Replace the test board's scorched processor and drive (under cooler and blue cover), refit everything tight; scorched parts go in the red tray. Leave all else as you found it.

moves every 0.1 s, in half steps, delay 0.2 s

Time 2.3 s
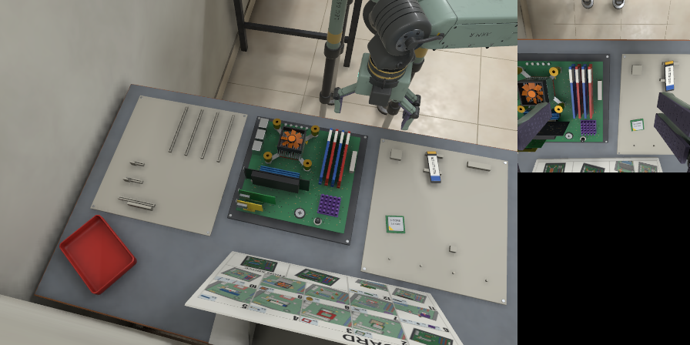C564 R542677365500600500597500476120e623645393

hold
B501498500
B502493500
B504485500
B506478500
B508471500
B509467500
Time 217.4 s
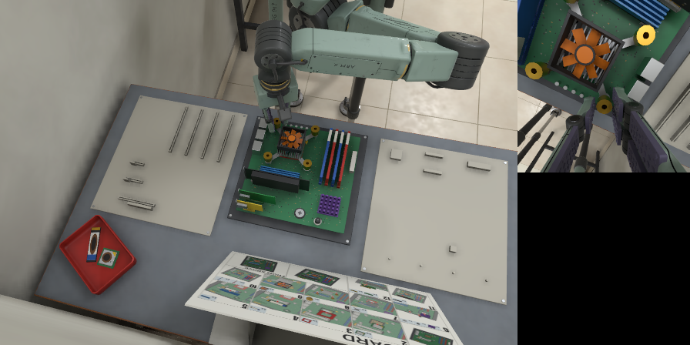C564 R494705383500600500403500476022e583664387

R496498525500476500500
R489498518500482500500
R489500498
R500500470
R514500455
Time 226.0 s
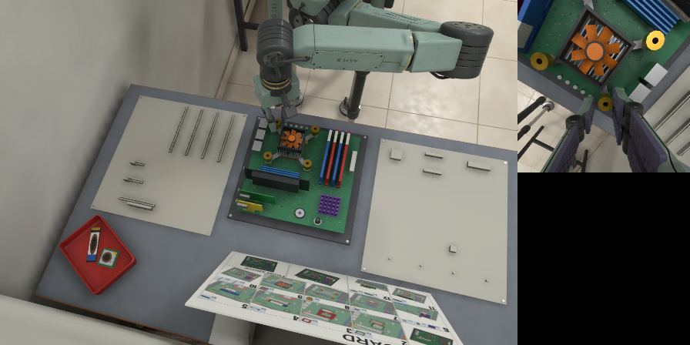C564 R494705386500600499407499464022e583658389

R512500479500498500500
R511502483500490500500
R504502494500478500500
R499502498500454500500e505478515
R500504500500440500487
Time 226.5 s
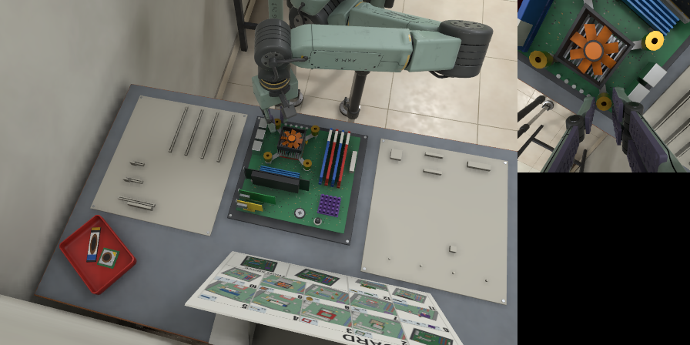C564 R494705383500600500409500459022e583657391

R500504500500460500500
hold
R500500500500502500500
R500500500500512500500
R500500500500542500500
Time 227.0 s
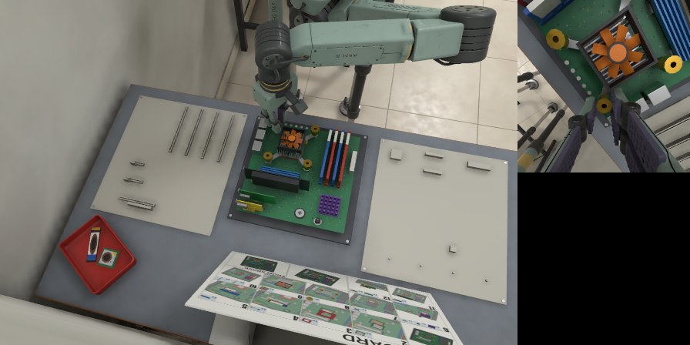C564 R494706383500600500426500433018e584653393

R500500500500574500500
R500500500500586500500e493560462
R500500500501582502500e497540478
R500500500501560502500e500504500
R500500500500538500500
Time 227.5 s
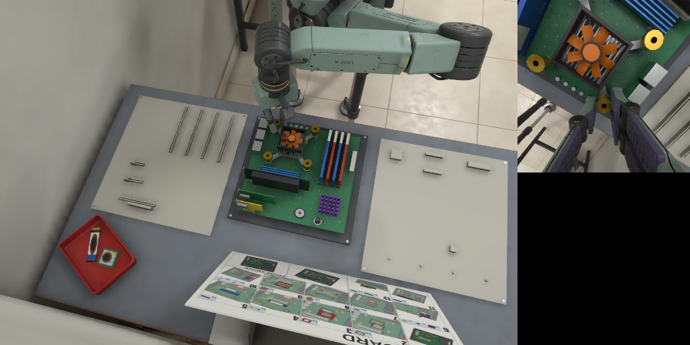C564 R494706383500600500401500488017e583663387

R500500500500520500500
hold
hold
R500500500500500500510
R500500500500500500508
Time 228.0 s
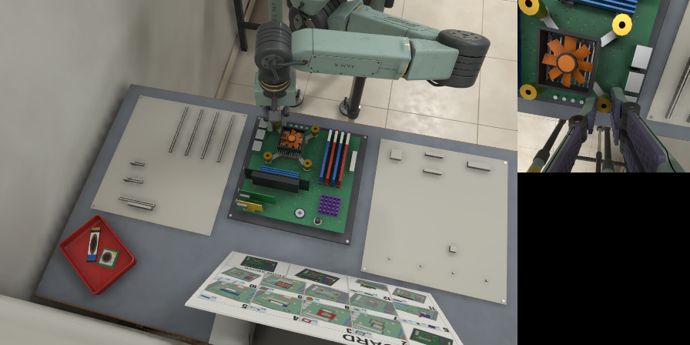C564 R494706383500600500400500505017e583663387

hold
hold
hold
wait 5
R500482500
R502462499
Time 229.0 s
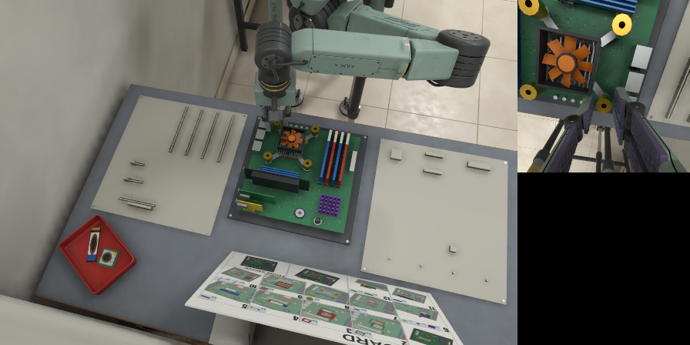C564 R494706383500600500400500505025e583663387

R502436495
R504414488500500500540
R511404475500500500540
R517408463500500500540
R521420455499500498539
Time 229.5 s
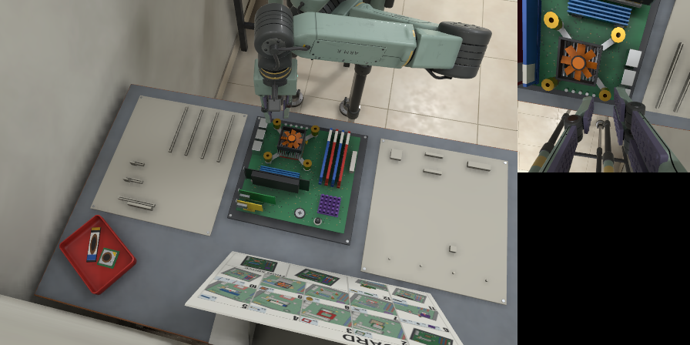C564 R495690381500600500400500505028e581655390

R520434453
R515456463
R511472477500500500500e496484508
R505488490e501486510
hold
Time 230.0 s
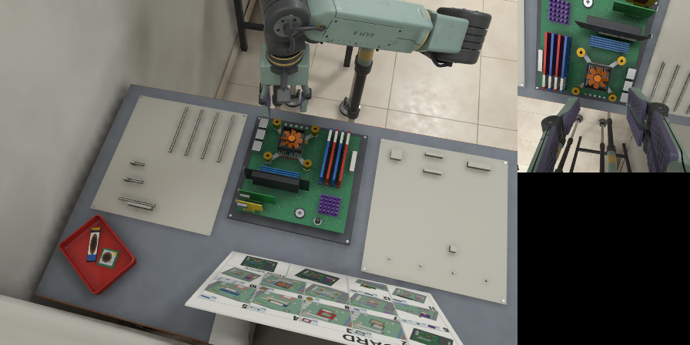C564 R500672371500600500400500505070e579649391

hold
hold
hold
hold
hold
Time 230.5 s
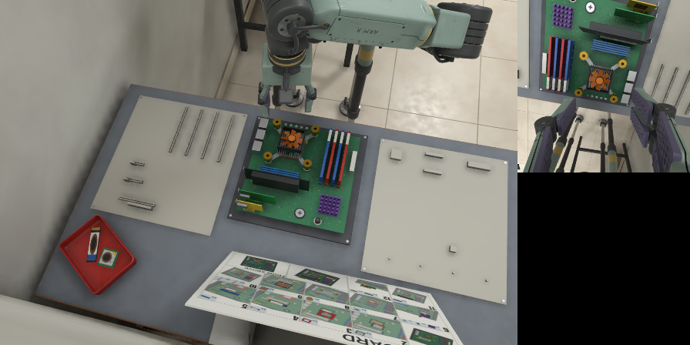C564 R500671370500600500400500505070e579648392

hold
hold
hold
hold
hold
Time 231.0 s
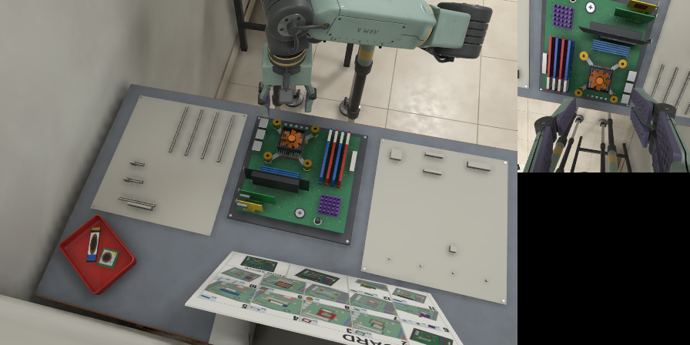C564 R500671370500600500400500505070e579648392

done
